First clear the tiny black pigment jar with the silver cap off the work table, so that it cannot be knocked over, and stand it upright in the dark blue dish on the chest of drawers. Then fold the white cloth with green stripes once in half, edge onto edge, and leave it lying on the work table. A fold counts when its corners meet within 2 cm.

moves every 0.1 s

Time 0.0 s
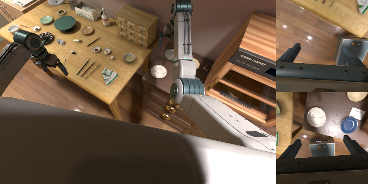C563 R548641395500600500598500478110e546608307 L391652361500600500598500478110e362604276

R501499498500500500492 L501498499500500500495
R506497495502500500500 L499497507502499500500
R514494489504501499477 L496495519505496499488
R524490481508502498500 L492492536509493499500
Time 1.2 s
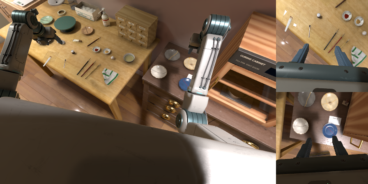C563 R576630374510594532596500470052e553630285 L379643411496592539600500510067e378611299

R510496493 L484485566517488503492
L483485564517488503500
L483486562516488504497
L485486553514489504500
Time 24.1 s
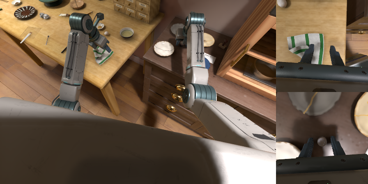C563 R569651412504594534599500487044e558613304 L458638390523593530579500439041e425635300

R500498499500500500460
R500498499500500500476
hold
R501499499
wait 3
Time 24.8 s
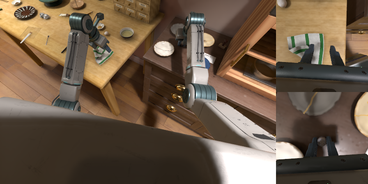C563 R569651412504594534599500488023e558613304 L458638390523593530579500439041e425635300

R500487499
R501476497
R505465489501503500500
R511464478500506500500
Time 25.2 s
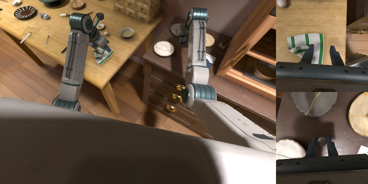C563 R570643410505594534599500486023e557613304 L458638390523593530579500439041e425635300

R518474464500511500500
R524487453500514500500
R527499447500516500500
R528502445500516500500
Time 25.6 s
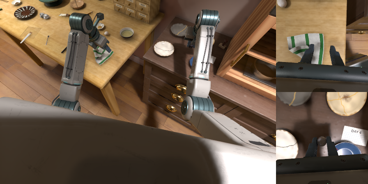C563 R577639394511594534595500469023e557622296 L458638390523593530579500439041e425635300

R527504446499515500500
R526503450499514500500
R521503459499512500500
R516502469500509500500
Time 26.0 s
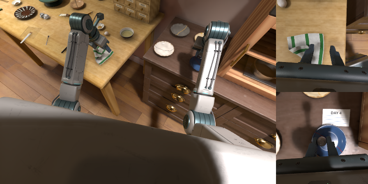C563 R586640378516594531589500454023e560631284 L458638390523593530579500439041e425635300

R509501482500506500500
hold
hold
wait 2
R500499498
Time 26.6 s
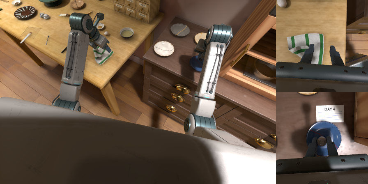C563 R587640375517594530587500451023e561633281 L458638390523593530579500439041e425635300

hold
R501504499
R502512499
R502519499
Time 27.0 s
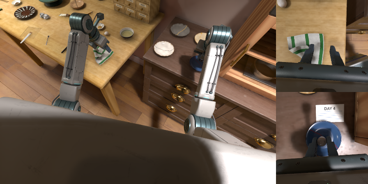C563 R587642375517594530587500451023e561634281 L458638390523593530579500439041e425635300

R502521499
R501518499
R500514499
R500508499
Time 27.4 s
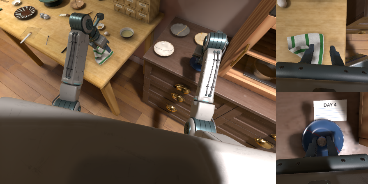C563 R588649375517594530587500451023e561635278 L458638390523593530579500439041e425635300

hold
hold
hold
R500502499499500500515
hold
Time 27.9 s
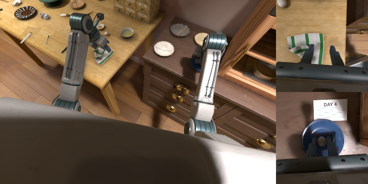C563 R588650375517594530587500451023e561635278 L458638391523593530579500439041e425635301

hold
hold
hold
hold
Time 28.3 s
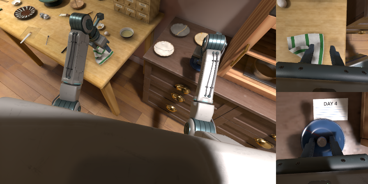C563 R588651375517594530587500451038e561635277 L458638390523593530579500439041e425635300

hold
R500498499
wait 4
R500498499
hold
hold
R500498499 L500497499
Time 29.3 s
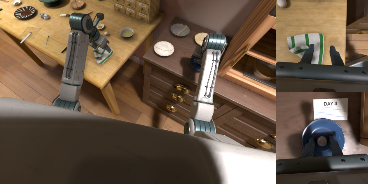C563 R588650375517594530587500451038e561635277 L458638390523593530579500439041e425635300

R500494499e501494501 L500493499e502494501
R500487499e501488500 L500487499e502488501
R500479499e501480501 L501480499e502481501
R500474499e501476501 L501474499e502477502
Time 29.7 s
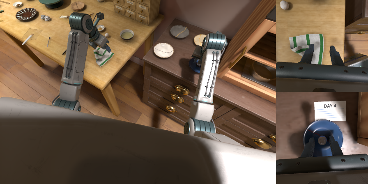C563 R588650375517594530587500451038e561636277 L458638390523593530579500439041e425636300

R500469499e501474503 L500468499e501474504
R500470499e501474502 L500469499e501474503
R500472499e501474501 L500472499e501475502
R500474499e501475501 L500475499e502475500
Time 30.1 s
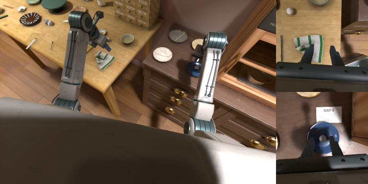C563 R587648375517594530587500451038e561636278 L458636390523593530579500439041e425636301

R500474499e501475501 L500474499e501475501
R501475499e501475500 L500475499e501476500
R501475499e501475501 L500474499e502475500
R501475499e501475501 L501474499e502475500
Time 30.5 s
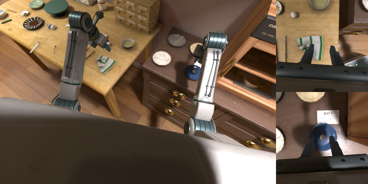C563 R588649375517594530587500451038e561636278 L458636390523593530579500439041e425636301

R500474499e501475501 L501474499e502475501
R500474499e501475501 L501474499e502475501
R500474499e501475501 L500474499e501475501
R500474499e501475501 L500474499e501475501
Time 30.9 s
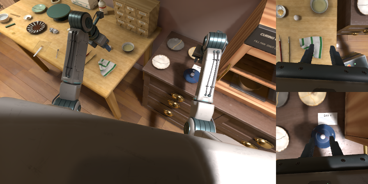C563 R588648375517594530587500451038e561636278 L458636390523593530579500439041e425636301

R500475499e501475501 L500474499e501475501
R500475499e501475501 L500475499e501475500
R500475499e501475501 L500475499e501475500
R500477499e501475500 L500477499e501476499
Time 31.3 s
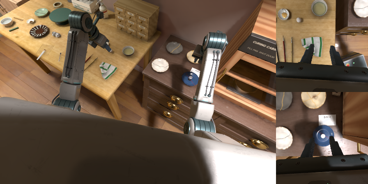C563 R587649375517594530587500451038e561636278 L458636390523593530579500439041e425636301

R500482499e501477499 L500482499e502478498
R501489499e501485499 L500489499e502486498
R501495499
L501497499
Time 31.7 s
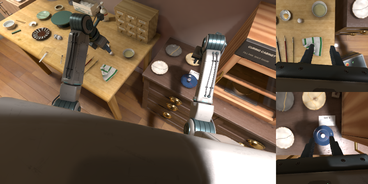C563 R588651375517594530587500451038e561636277 L458638390523593530579500439041e425635300

hold
hold
hold
L500500498
L499511498498499502500
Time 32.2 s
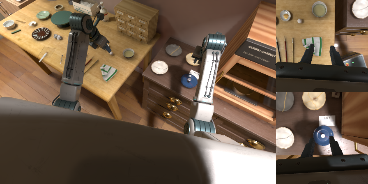C563 R588650375517594530587500451038e561636277 L458638390523593530579500439041e425635300

L499526498495499504497
L499544498492499506500
L498556497489500508500
L497563496488500509496
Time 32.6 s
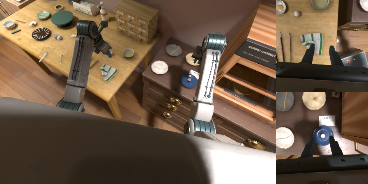C563 R588650375517594530587500451038e561636277 L458652390517596522580500440038e430637298

L497564496488499510497
L497563496488499510500
L497560496489499509500
L498549496491500507500
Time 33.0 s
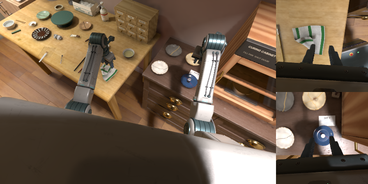C563 R588650375517594530587500451038e561636277 L456675389505600506580500440035e437638298

L499536497493500505500
L499519498
hold
L500500499500500501500
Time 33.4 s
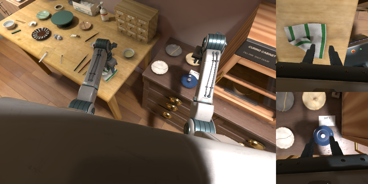C563 R587650374517594530587500451038e561636277 L456686388500600500580500440035e440637299

L500498499
hold
L500500499500500500491
L499507498
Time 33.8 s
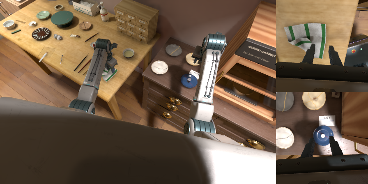C563 R588650375517594530587500451038e561636277 L456686388500600500580500440035e440637299

L497516498501501500489
L497522497
L498524498
L499520499
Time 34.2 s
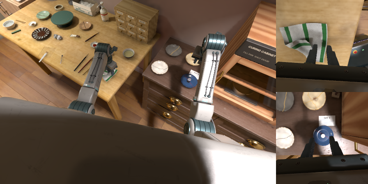C563 R588650375517594530587500451038e561636277 L455693388500600501580500440024e440638298

L500516499
L500511499
L500509499
hold
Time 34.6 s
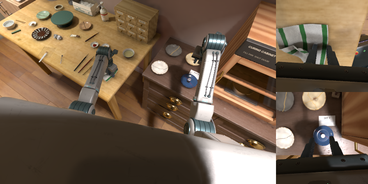C563 R588650375517594530587500451038e561636277 L455698388500600501580501440024e440638298

hold
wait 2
L500502499
L500503499
hold
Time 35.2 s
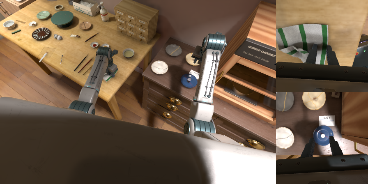C563 R587650375517594530587500451038e561636278 L455698388500600501580501440024e440638299

hold
hold
L500503499500500501490
L500503499500500501490
L500503499500500500490
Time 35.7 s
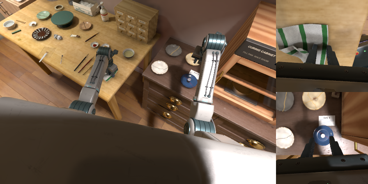C563 R588650375517594530587500451038e561636278 L455698389499600501580501439024e441638299

hold
hold
L499503499500500501493
L499503499500500501493
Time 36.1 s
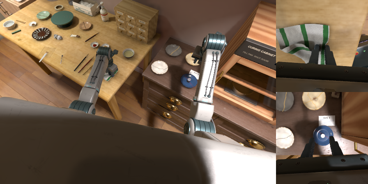C563 R587650375517594530587500451038e561636278 L455698389500600501580501439014e441638299

L499503499500500500493
L499503499500500500494
hold
hold
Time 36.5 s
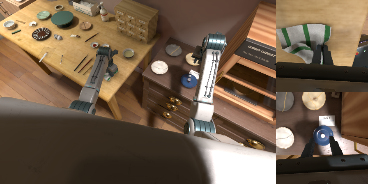C563 R587650375517594530587500451038e561636278 L455698389499600501579501439005e441638299

hold
L499503499500500500490
hold
hold
hold
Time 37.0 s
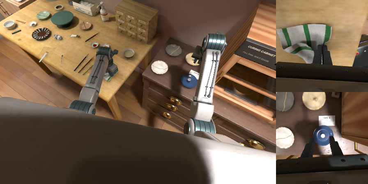C563 R587650375517594530587500451038e561636278 L455698389499600501579501439002e441638299

L501490497499499500500
L502476496499498500500
L504459495500497500500
L505450493500496500500
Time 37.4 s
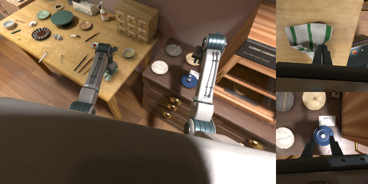C563 R588650374517594530587500451038e561635277 L456689387499600501581501441002e441638297

L507446490500492499500
L510448487499488499500
L509457487498485497500
L506470489497485495500
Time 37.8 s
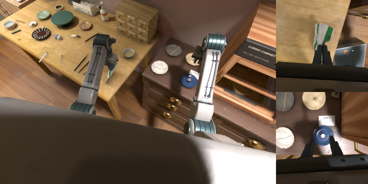C563 R587650375517594530587500451038e561636277 L459672383502600500589498454002e441639297

L493492496495490490500
L482511504493495486500
L472523510492498483500
L469524512493499483500
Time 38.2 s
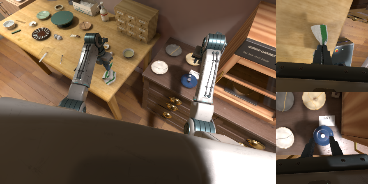C563 R588650375517594530587500451038e561636277 L453676385518598491590480461002e431636300

L468523513494499484500
L468522512494500485500
L468521513495500486500
L468522513495500487500
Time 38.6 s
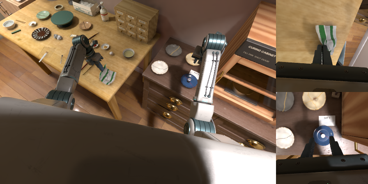C563 R588650375517594530587500451038e561636277 L441685390536592484584460463002e420630307

L468522514496500489500
L467521513496500491500
L470517512497500493500
L475513509498499495500
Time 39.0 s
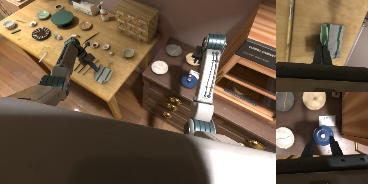C563 R588650374517594530587500451038e561636277 L430693395547586479579449466002e417620319

L485507504
L494502500500500499500
hold
hold
